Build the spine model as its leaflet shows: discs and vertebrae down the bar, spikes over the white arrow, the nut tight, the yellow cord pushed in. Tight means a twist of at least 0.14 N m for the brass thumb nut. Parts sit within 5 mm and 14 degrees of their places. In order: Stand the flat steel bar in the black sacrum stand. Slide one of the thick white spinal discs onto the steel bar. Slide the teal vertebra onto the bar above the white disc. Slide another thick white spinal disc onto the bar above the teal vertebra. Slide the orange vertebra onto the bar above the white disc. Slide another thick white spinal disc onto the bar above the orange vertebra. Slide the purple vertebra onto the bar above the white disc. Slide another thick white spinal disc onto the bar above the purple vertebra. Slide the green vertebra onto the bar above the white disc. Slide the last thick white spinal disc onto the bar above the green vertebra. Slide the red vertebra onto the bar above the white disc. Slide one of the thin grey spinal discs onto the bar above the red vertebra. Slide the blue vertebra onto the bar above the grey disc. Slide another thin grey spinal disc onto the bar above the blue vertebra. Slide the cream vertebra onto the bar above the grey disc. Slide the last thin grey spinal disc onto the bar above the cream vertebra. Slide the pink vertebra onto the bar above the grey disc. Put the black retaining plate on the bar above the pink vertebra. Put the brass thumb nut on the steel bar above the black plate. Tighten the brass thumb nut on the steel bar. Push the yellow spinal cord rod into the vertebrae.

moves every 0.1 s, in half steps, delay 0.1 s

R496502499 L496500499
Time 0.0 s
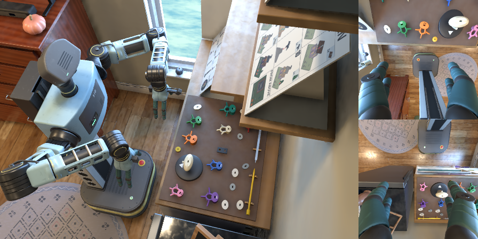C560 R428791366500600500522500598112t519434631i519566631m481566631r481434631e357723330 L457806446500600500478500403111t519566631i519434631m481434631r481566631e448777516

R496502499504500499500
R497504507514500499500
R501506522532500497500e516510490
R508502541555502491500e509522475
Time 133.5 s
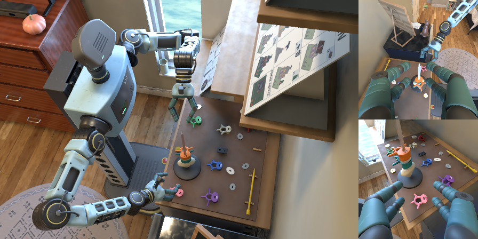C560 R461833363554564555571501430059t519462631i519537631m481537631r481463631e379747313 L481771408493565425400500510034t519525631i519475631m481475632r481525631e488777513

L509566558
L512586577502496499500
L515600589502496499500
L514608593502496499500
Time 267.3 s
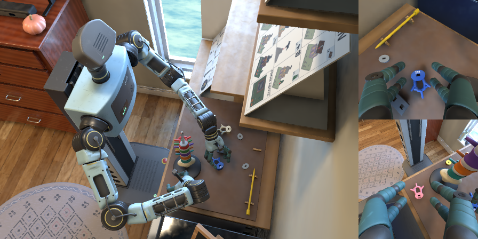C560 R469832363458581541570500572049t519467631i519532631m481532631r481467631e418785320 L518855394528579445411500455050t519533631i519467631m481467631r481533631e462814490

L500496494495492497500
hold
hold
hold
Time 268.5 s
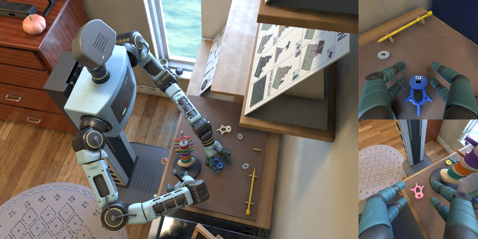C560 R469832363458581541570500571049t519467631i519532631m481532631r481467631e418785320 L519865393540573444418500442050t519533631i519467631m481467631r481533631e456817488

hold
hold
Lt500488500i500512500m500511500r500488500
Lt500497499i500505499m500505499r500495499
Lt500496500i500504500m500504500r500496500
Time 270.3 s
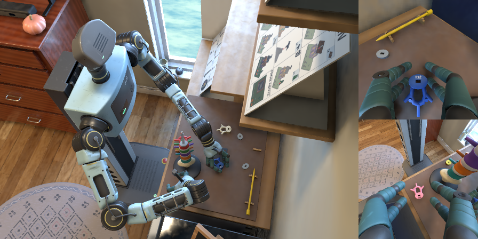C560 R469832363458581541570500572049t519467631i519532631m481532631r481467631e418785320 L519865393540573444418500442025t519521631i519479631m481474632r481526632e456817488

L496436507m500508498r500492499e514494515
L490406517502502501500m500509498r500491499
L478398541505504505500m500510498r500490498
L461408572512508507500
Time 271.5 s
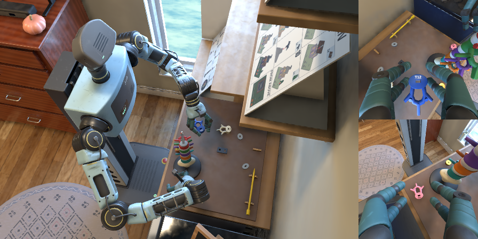C560 R469832363458581541570500571049t519467631i519532631m481532631r481467631e418785320 L495818422521581445407500464027t519522631i519478631m481475632r481525632e460811515

L441374497487538497500m500516495
L444372484487532497500r500484495
L449372470489522497500m500517495r500484495
L452372459491512498500r500483495e587442428
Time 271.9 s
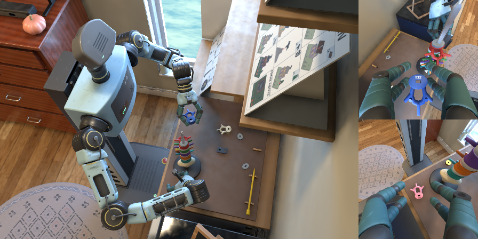C560 R469832363458581541570500572049t519467631i519532631m481532631r481467631e418785321 L485796420511576436401500483027t519522631i519478631m481475632r481525632e468807509

L456376451m500518494r500482494e599412435
L462384448496502499500e595394442
L469402452m500519494r500481494e574402450
L476426463494500502500m500520494e544432455
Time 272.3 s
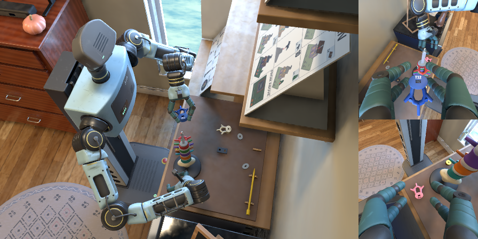C560 R469832363458581541570500572049t519467631i519532631m481532631r481467631e418785321 L479776411511574434401501485027t519522631i519478631m481475632r481525632e485791498

L484452477r500480493e523460469
L491476490m500521493
Lr500479493
L499496502m500522493
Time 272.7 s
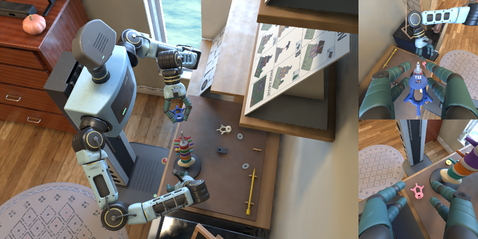C560 R469832363458581541570500572049t519467631i519532631m481532631r481467631e418785320 L477770407510573433401500485027t519522631i519478631m481475632r481525632e488785494

Lr500478492
Lm500523492
Lr500477492
L498500494m500524492
L501502481m500524491r500476491
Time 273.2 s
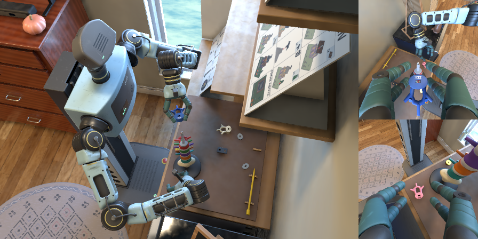C560 R469832363458581541570500571049t519467631i519532631m481532631r481467631e418785320 L477770407510573432401500485027t519522631i519478631m481475632r481524632e488785493

L505504464m500525491
L507506449r500475491
L506506445m500526491
L504506453m500526490r500474490
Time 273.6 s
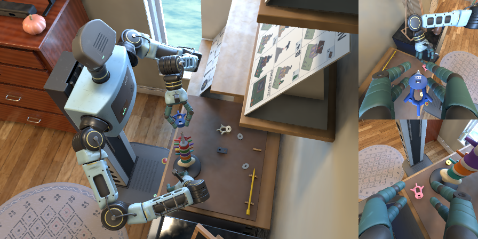C560 R469832363458581541570500572049t519467631i519532631m481532631r481468631e418785320 L478771399510573433401499485027t519522631i519478631m481475632r481524632e488784488

L503502470m500527490
Lr500473490
Lm500528490
Lm500528489r500472489
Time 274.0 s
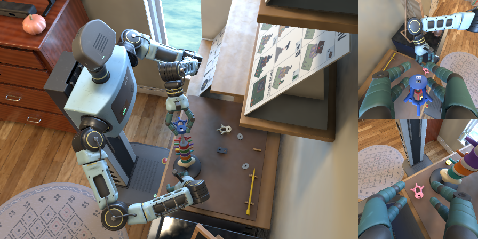C560 R469832363458581541570500572049t519467631i519532631m481532631r481468631e418785320 L479771395510573433401500485027t519522631i519478631m481476632r481524632e488784485

Lm500529489
hold
L498500501500498500500m500529488r500471488
Lm500530488
L499502502r500470488
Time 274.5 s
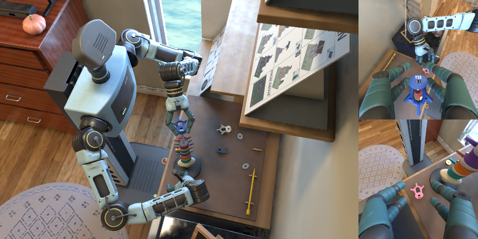C560 R469832363458581541570500571049t519467631i519532631m481532631r481467631e418785320 L479771394511573433401500484027t519522631i519478631m481476632r481524632e488784485

L499504502m500531487r500470487
L499508502r500469487
L497510503
L497510503m500532487
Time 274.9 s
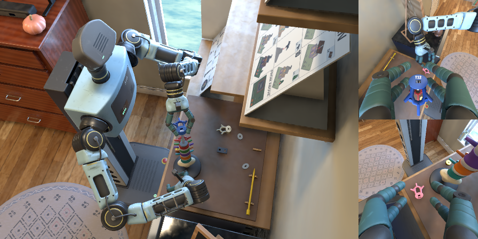C560 R469832363458581541570500571049t519467631i519532631m481532631r481467631e418785320 L479773394511573433401500484027t519522631i519478631m481476632r481524632e488784485

L499510502m500532486r500468486
L499510502m500533486
L499510502r500467486
L499510502m500533485r500467485
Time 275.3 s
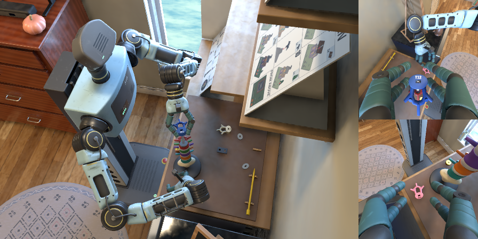C560 R469832363458581541570500571049t519467631i519532631m481532631r481467631e418785320 L479775394511573433401500484027t519522631i519478631m481476632r481524632e487786486

L499512504m500534485r500466485
L497512505
L497512503m500534484r500465484
L499510502m500535484
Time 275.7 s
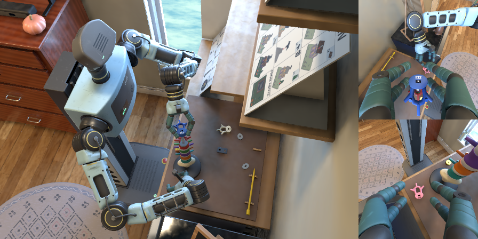C560 R469832363458581541570500571049t519467631i519532631m481532631r481467631e418785320 L479777395511573433401500484027t519522631i519478631m481476632r481524632e487787487

L499510502
L499508502
L499506502m500536483r500464483
hold
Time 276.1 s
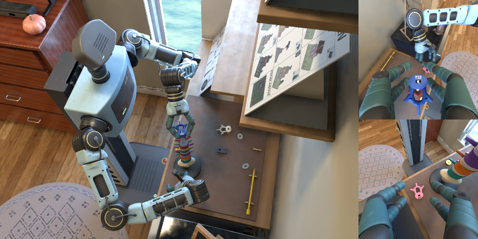C560 R469832363458581541570500571049t519467631i519532631m481532631r481467631e418785320 L479779394511573433401500484027t519522631i519478631m481476632r481524632e486788488

Lm500537483r500463483
Lm500537482r500463482
Lr500462482
hold
Lm500538481r500462481
L497508503r500461481
L497524503
L497548505m500539480r500461480
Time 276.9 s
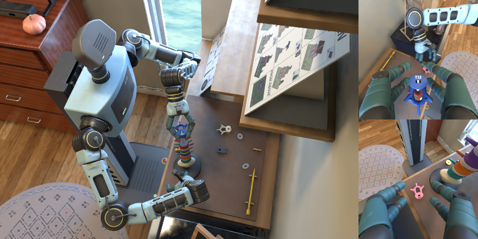C560 R469832363458581541570500571049t519467631i519532631m481532631r481467631e418785320 L479780394511573433401500484027t519522631i519478631m481476632r481524632e486789489

L499572504
L497578505
L497568505
L497548505
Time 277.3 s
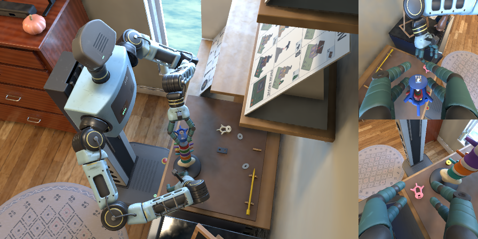C560 R469832363458581541570500571049t519467631i519532631m481532631r481467631e418785320 L479792395511573432401500484027t519522631i519478631m481476632r481524632e482796494

L499530502
L499516502
hold
hold
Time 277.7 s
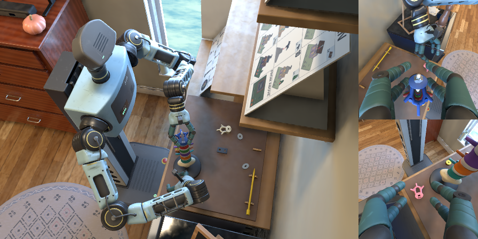C560 R469832363458581541570500571049t519467631i519532631m481532631r481467631e418785320 L479797395511573432401500484027t519522631i519478631m481476632r481524632e480798496

hold
Lt500506500i500494500m500534483r500466483
Lt500514500i500486500m500526487r500474487
Lm500524488r500475488
Lm500523489r500477489
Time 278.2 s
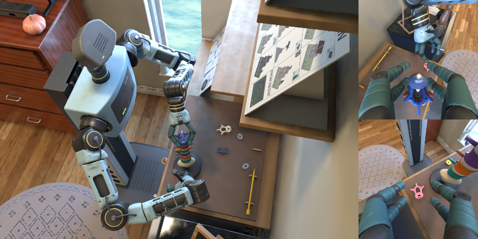C560 R469832363458581541570500572049t519467631i519532631m481532631r481467631e418785320 L479797395511573433401500484042t519530631i519471631m481476631r481524631e480798496

Lm500521491r500479491
Lm500519492r500481492
Lm500517493r500483493
Lm500516494r500485494
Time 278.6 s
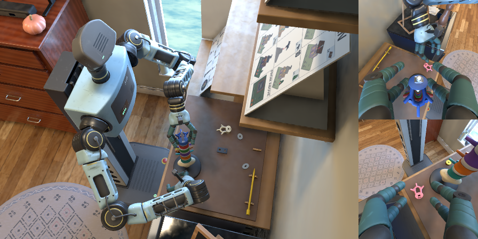C560 R469832363458581541570500572049t519467631i519532631m481532631r481467631e418785320 L479797395511573433401500484054t519535631i519465631m481475630r481524630e480798496

Lm500514495r500486495
Lm500512496r500488496
Lm500510497r500490497
Lm500508498r500492498
Lm500507498r500494498
Lm500505499r500496499
Lm500503500r500497500
Lm500501500r500499500
Lm500499501r500500501
Lm500498501r500502501
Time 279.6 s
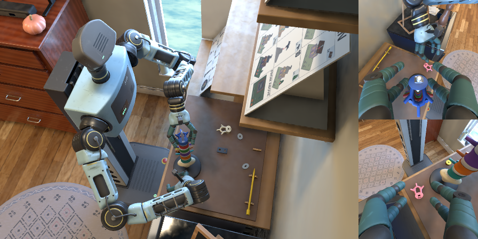C560 R469832363458581541570500572049t519467631i519532631m481532631r481468631e418785320 L479797395511573433401500484054t519536631i519465631m481474630r481526630e480798496

Lm500496501r500503501
Lm500495501r500505501
Lm500493501r500507501
hold
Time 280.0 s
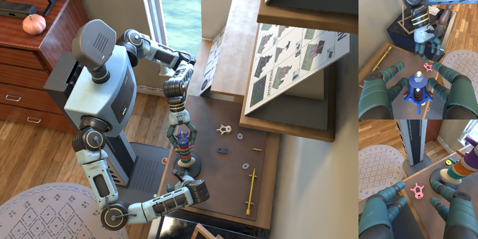C560 R469832363458581541570500571049t519467631i519532631m481532631r481467631e418785320 L479797395511573433401500484054t519536631i519465631m481469631r481531631e480798496

L498496507500502500500m500496500
L493488522500506500500
L491476546500512500500r500502500
L488460580498520499500m500499500
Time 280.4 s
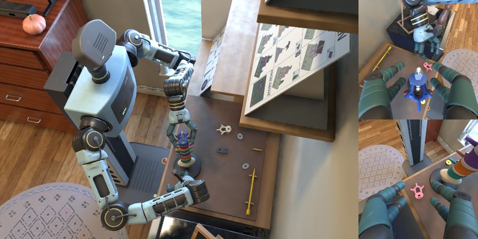C560 R469832363458581541570500571049t519467631i519532631m481532631r481467631e418785320 L478796398509573432401500487054t519536631i519465631m481465631r481534631e480797499

L489452608496528499500
L502466628489532499500
L521490629484528496500
L549536595480514495500
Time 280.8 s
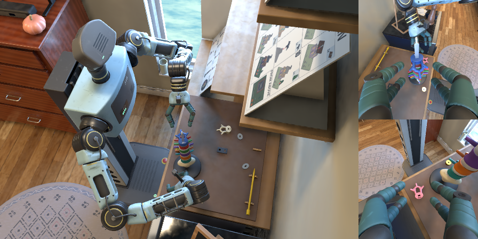C560 R469832363458581542570500571049t519467631i519532631m481532631r481467631e418785320 L479790418498569428400501504054t519536631i519465631m481465631r481535631e475796520

L575574551478496495500
L591600507479482497500
L597610483481472499500
L595612469483470498500
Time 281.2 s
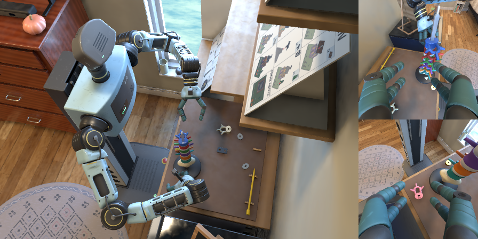C560 R469832363458581541570500571049t519467631i519532631m481532631r481467631e418785320 L493804422504559419400502497054t519536631i519465631m481465631r481536631e461800531

L594612465485470498500
L595608461483468498500
L597602458483468498500
L601596451484468496500
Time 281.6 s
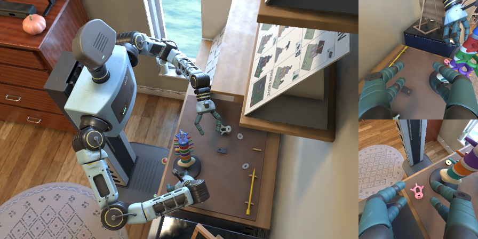C560 R469832363458581541570500572049t519467631i519532631m481532631r481468631e418785320 L511823415518550415402501479054t519536631i519465631m481465631r481536631e457809523

L604590446486468495500
L608580439489468497500
L610570436491468496500
L607558435493470496500
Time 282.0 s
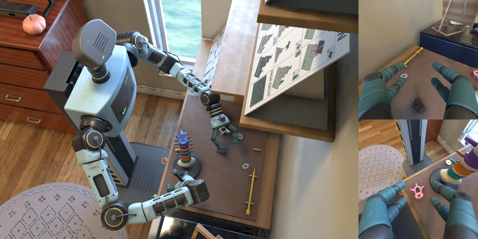C560 R469832363458581541570500572049t519467631i519532631m481532631r481467631e418785320 L531838405534543416407500462054t519536631i519465631m481465631r481536631e460814507

L597548437493472496500
L578534449495476497500
L554522463497482497500
L530510480499488498500
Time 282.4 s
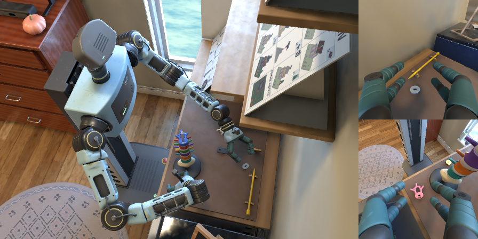C560 R469832363458581541570500572049t519467631i519532631m481532631r481467631e418785320 L547845395546539420414500450054t519536631i519465631m481465631r481536631e465812491

L513504493
hold
hold
hold
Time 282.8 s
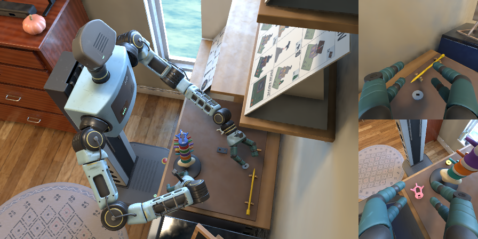C560 R469832363458581541570500571049t519467631i519532631m481532631r481467631e418785320 L549846394548539422415500447054t519536631i519465631m481465631r481536631e466812488

R499504502 L499502502
R499516502e502518501 L499516502e504514501
R499534502e502536501 L498532501e504532501
R499546502e502550501 L498546501e504546501
R499546502e502550501 L498544501e502548499
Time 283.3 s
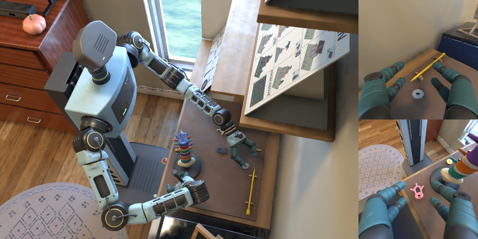C560 R469836363458581541570500571049t519467631i519532631m481532631r481467631e418790321 L549850394549539422415500447054t519536631i519465631m481465631r481536631e466816488

R499534502e502538501 L499534502e502536499
hold
hold
hold
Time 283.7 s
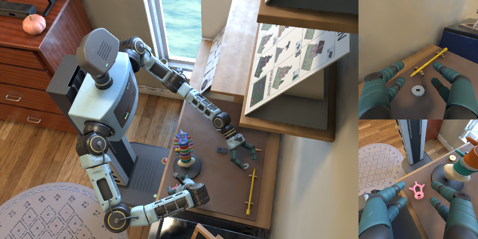C560 R469842363458581541570500572049t519467631i519532631m481532631r481467631e418795320 L549856394549539422415500447054t519536631i519465631m481465631r481536631e466821488

hold
hold
L498518501t500499500i500502500m500502500r500498500
L498538501498500501500t500495499i500507499m500507499r500493499
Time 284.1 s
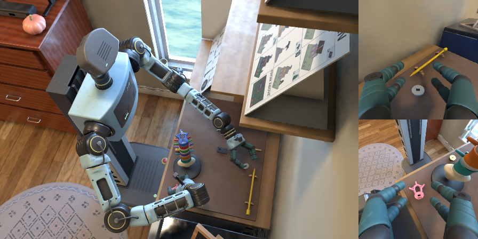C560 R469842363458581541570500571049t519467631i519532631m481532631r481467631e418795320 L549857394548539422415500447054t519536631i519465631m481465631r481535631e466821488

L499548502t500495500i500504500m500504500r500495500
L499548504i500505499m500505499r500495499
L497538503t500500501i500501500m500501500r500499500
L497526503t500499500
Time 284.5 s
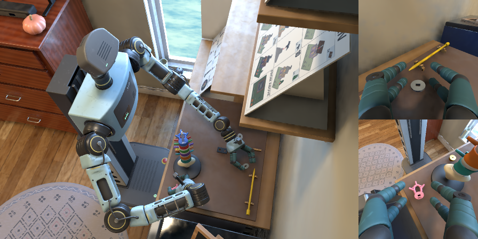C560 R469842363458581541570500572049t519467631i519532631m481532631r481468631e418795320 L549865394548539421415500447045t519531631i519470631m481470631r481530631e466820485

L497514503
Lm500499500
hold
hold
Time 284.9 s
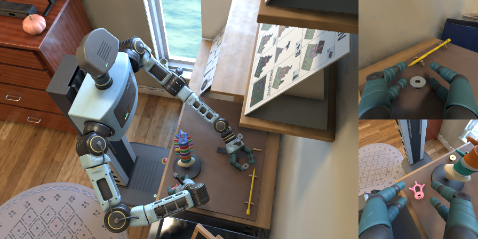C560 R469842363458581541570500571049t519467631i519532631m481532631r481467631e418795320 L548867394548539422415500447044t519530631i519470631m481470631r481530631e466820484

hold
L499500502
hold
L499502502m500499501
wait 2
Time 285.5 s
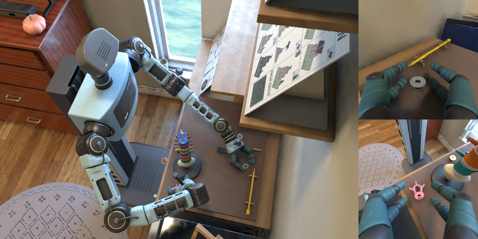C560 R469842363458581541570500571049t519467631i519532631m481532631r481467631e418795321 L549867394548539422415500447044t519530631i519470631m481470631r481531631e466820483

hold
Lt500495500i500505500m500504500r500495500
Lm500505500
Lt500495500
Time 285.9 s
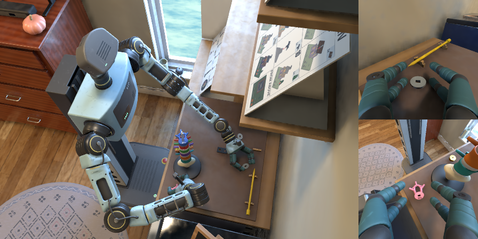C560 R469842363458581541570500572049t519467631i519532631m481532631r481467631e418795321 L549867394549539422415500447038t519527631i519472631m481471631r481530631e466820483

Lt500495500i500505500m500505500r500495500
Lt500495500i500504500m500505500r500495500
Li500504500m500505500r500495500
Lm500501500r500494500
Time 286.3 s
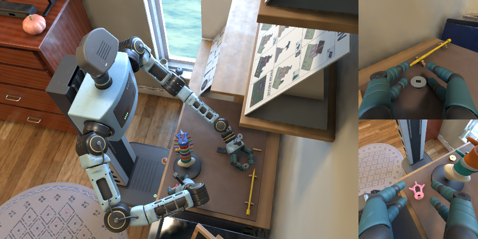C560 R469842363458581541570500572049t519467631i519532631m481532631r481467631e418795321 L549867394549539422415500447027t519521631i519477631m481472632r481528632e466820483

hold
Lr500494499
L498502501t500498499i500503499m500506498
Lt500494498i500508498m500512497r500490497
Lt500492497i500513496m500516496r500486496
Lt500493498m500514497r500486496
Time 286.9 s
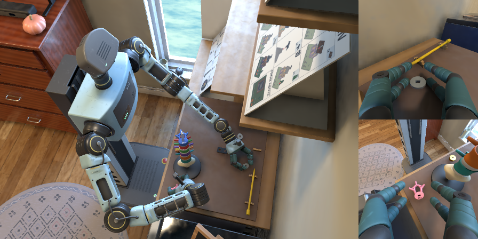C560 R469842363458581541570500571049t519467631i519532631m481532631r481467631e418795321 L549867394548539421415500447015t519516629i519484629m481477630r481524631e466820483

Lt500505502i500495502m500502501r500497500
Lr500496500
Li500490503m500502501
L499498502m500502501r500495500
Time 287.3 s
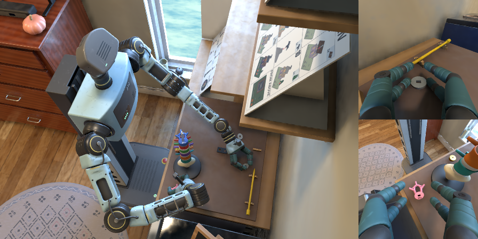C560 R469842363458581541570500571049t519467631i519532631m481532631r481467631e418795321 L549867394549539422415500447023t519520631i519481631m481477631r481525631e466820483

L499478502r500494500
L497450503500502500500m500503501r500493500
L483412505502506499500m500504500r500493499
L462390512504508501500m500505499r500493499
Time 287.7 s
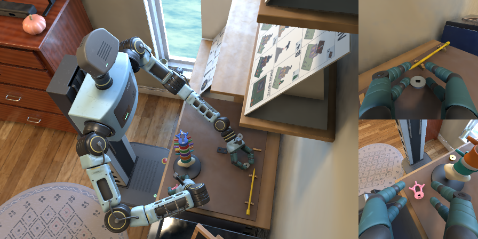C560 R470842363458581541570500572049t519467631i519532631m481532631r481468631e418795320 L548860394547539421414500448025t519521631i519479631m481475633r481523632e467820488

L426392525509516504500m500506498r500493498
L398406537512522507500m500507498
L380418546515528509500m500508498
L374422549517530508500m500508498
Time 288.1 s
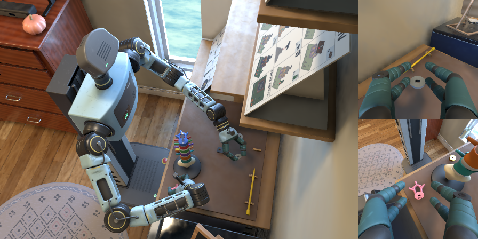C560 R469842363458581542570500571049t519467631i519532631m481532631r481467631e418795320 L533843400538546420409500458026t519521631i519479631m481476632r481523632e463822503

L378420555514532505500m500509497
L383416557509534504500r500493497
L389412564503536503500m500509497r500492497
R498498501 L396404568499536502500m500509497
